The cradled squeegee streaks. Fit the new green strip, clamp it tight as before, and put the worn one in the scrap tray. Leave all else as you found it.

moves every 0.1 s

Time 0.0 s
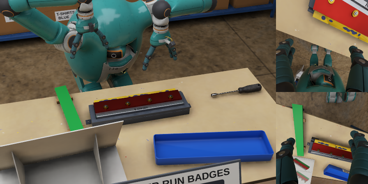C539 R454697562500600500583500556126t500425646i512574647m488574647e381652571 L525714565500600500416500445126t500575645i512426647m488426647e577672617

hold
B498502495
B494506482
B488512465
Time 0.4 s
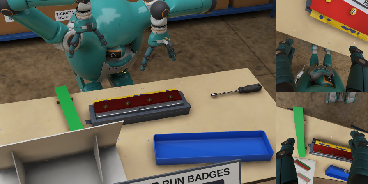C539 R451697564500600500585500552126t500425646i512574647m488574647e380652575 L523714565500600500414500448126t500575645i512426647m488426647e577672616

B482517450
B479521440
B478523435
B478523435
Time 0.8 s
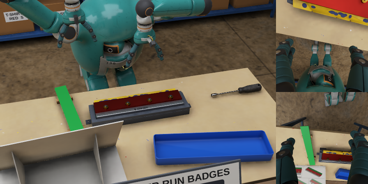C539 R438697581500600500593500536126t500425646i512574647m488574647e370652602 L508713569500600500406500465126t500575645i512426647m488426647e571672609

B480521442
B484516453
B489511468
B495505485
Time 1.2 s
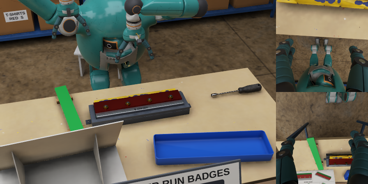C539 R431697594500600499597500524126t500425646i512574647m488574647e366652627 L499713573500600500403500477126t500575645i512426647m488426647e565672603

hold
hold
hold
hold
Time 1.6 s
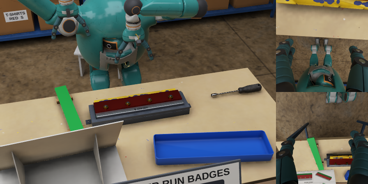C539 R431697594500600500597500524126t500425646i512574647m488574647e366652627 L499714572500600500403500477126t500575645i512426647m488426647e565672603

hold
R500500499
R498499498500500499500
R496498496499501497500
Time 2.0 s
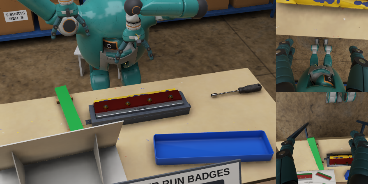C539 R430696593500600500597500524126t500425646i512574647m488574647e365652627 L499714572500600500403500477126t500575645i512426647m488426647e565672603

R494497493499502496500e491507501
R492497491499502495500e490509502
R490497489499502494500e487512500
R488497486499502493500e485516498
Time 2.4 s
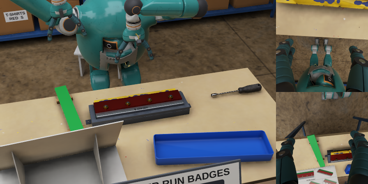C539 R427695590508600498597492521126t500425646i512574647m488574647e360657627 L499714572499600500403499477126t500575645i512426647m488426647e565672603

R486497484499502492500e484519496
R486499483499501491500e484522494
R487501481500501491500e484523491
R488503479500501491500e486525488
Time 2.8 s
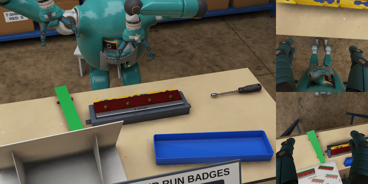C539 R421695581523597497596478519126t500425646i512574647m488574647e353666624 L499713572499600500403499477126t500575645i512426647m488426647e565671603

R490505478501499491500e488527485
R493508477501498491500e490528481
R496510476501497492500e493527478
R501512476502496493500e498526474
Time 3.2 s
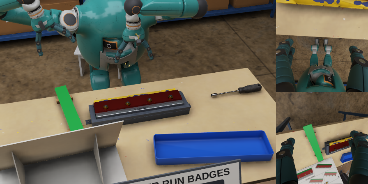C539 R419699571536593500591465522126t500425646i512574647m488574647e349678616 L499713572499600500403499477126t500575645i512426647m488426647e565671603

R507514476502494494500e503524470
R513515476502493496500e507522467
R518515477501492498500e512517466
R523515479501491500500e516513466
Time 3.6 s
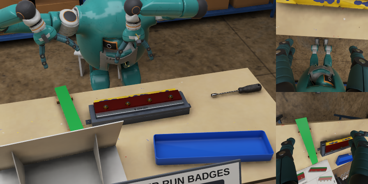C539 R425705561541591508586459531126t500425646i512574647m488574647e352688602 L499714572500600500403500477126t500575645i512426647m488426647e565672603

R526514481500491502500e521506466
R529512483499490504500e524501468
R530510486499490505500e527496470
R530509488498490506500e528493473
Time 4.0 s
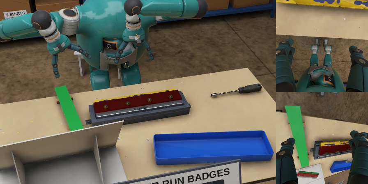C539 R438710554533594513583465544126t500425646i512574647m488574647e363689587 L499714572500600500403500477126t500575645i512426647m488426647e565672603

R529507489497491507500e528490477
R527506491496491508500e529487480
R524504493495492509500e527484485
R522502494495493509500e527482488
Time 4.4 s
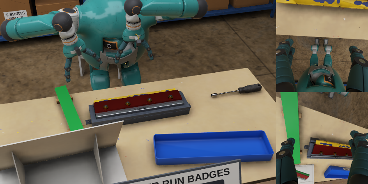C539 R449713550518598511580479556126t500425646i512574647m488574647e375683578 L499714572500600500403500477126t500575645i512426647m488426647e565672603

R519500494495494509500e526483490
R516499495494495508500e522485493
R513499495494496507500e519485496
R510499496495496506500e517487497
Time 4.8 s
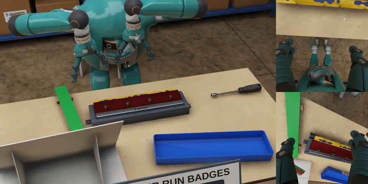C539 R455712547507600504577492563126t500425646i512574647m488574647e385676575 L499714572500600500403500477126t500575645i512426647m488426647e565672603

R508498497497497505500e513491498
R505499498497498504500e510492499
R503499499498499503500e506494500
hold
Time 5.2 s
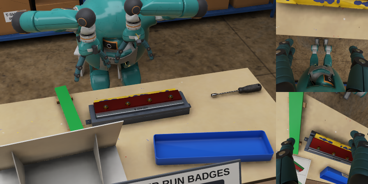C539 R458711546500600500575500566126t500425646i512574647m488574647e390672574 L499713572500600500403500477126t500575645i512426647m488426647e565671603

hold
hold
hold
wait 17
R504502497500501500500t500508500i500492500m500492500 L504502497500503500500t500492500i500509500m500509500
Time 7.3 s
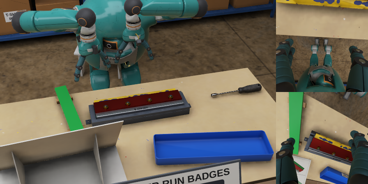C539 R458712546500600500575500566126t500425646i512573647m488573647e390672574 L499714572500600500403500478126t500575646i512426647m488426647e565671603

R508505495499503500500t500512500i500488500m500488500 L509504493500506499500t500488500i500512500m500512500
R512508493500504500500t500511500i500489500m500489500 L514507489500509499500t500489500i500511500m500511500
R515508491500505500500t500508499i500490499m500490499 L518508487500512500500t500491500i500511500m500511500
R518510489500507500500t500507500i500489500m500489500 L521510484500515500500t500493500i500511500m500511500
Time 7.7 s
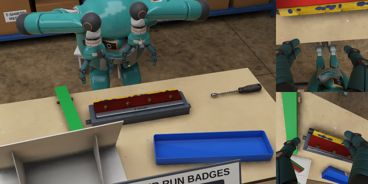C539 R462714544500600500579500561104t500438646i512560647m488560647e395673572 L504716568500600500400500490105t500562646i512440647m488440647e568675603

R521512487500508500500t500506500i500489500m500489500 L524511481500517500500t500494500i500511500m500511500
R524513485500509500500t500506500i500488500m500488500 L526512479500518500500t500494500i500511500m500511500
R525514485500509500500t500507499i500489496m500489496 L527513479500520500500t500494499i500511496m500511496
R525514485499509500500t500508500i500489492m500489492 L528513479500521500500t500493499i500511492m500511492
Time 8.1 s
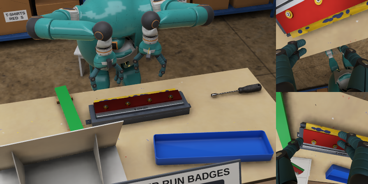C539 R474721537500600500587500549078t500448645i512543645m488543645e405675568 L517722558500600500402500522079t500553646i512457645m488457645e573681603

R525514485499510500500t500508500i500487485m500487485 L528513479500521500500t500492500i500513486m500513486
R525514485500510500500t500509497i500488488m500488488 L527513479500521500500t500491497i500512488m500512488
R525514485500509500500t500509493i500489492m500489492 L527513479500521500500t500490493i500511492m500511492
R524513486500508500500t500509489i500490497m500490497 L526512480500519500500t500491490i500510497m500510497
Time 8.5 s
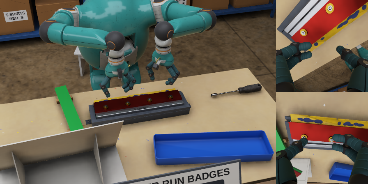C539 R485727530499600500593500536052t500459641i512528631m488528631e418678566 L529728549500600501414499551052t500541641i512472631m488472631e576686604

R521512487499508500500t500512487i500489499m500489499 L524511482500518500500t500488487i500509499m500509499
R517510489499507499500t500510491i500489500m500489500 L521510485499516499500t500490490i500512499m500512499
R514508491500506499500t500508495i500495500m500495500 L516508487499514499500t500492494i500506499m500506499
R510506493500505500500t500506499i500495500m500495500 L512505490500510500500t500494499i500505500m500505500
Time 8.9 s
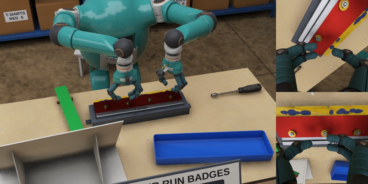C539 R491731526500600500596500527030t500470630i512518631m488518631e428681565 L537731543500600500426500568030t500530629i512482631m488482631e577689603

R508504496499503500500t500505500 L508504493500507500500t500495500i500503500m500503500
R504502498t500507500 L504502497t500493500
R501500499500501500500t500507500 Lt500493500
Rt500506500 L500500500t500494500
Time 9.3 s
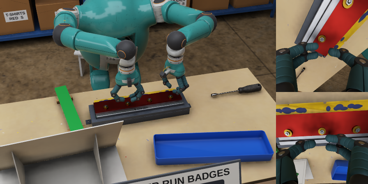C539 R494732525500600500597500524020t500478630i512515631m488515631e431682565 L539732541500600500431500572020t500522629i512485631m488485631e577690603

Rt500505500 Lt500495500
R500501502t500502498i500498499m500498499 L500501499500501500500t500499499i500501499m500501499
R498505508t500503500i500500499m500500499 L498505497t500497500i500500501m500500501
R497510514t500502500i500501500m500501500 L495510495500501501500t500497499i500502499m500502499
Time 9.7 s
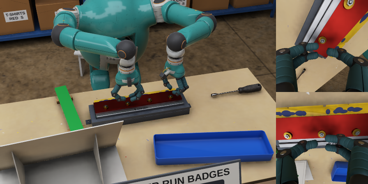C539 R493733527500600500597500524014t500483629i512514630m488514630e429682565 L539734540500600500431500573015t500517629i512485631m488485631e577690603

R497513512i500501501m500501501 L496512496t500498500i500500501m500500501
R499513507t500504500i500496501m500496501 L498511498500501500500t500497500i500504500m500504500
R500509502t500505500 L500509499t500496500i500505500m500505500
R500505500500499499500t500505500i500495500m500495500 L500506500i500505500m500505500
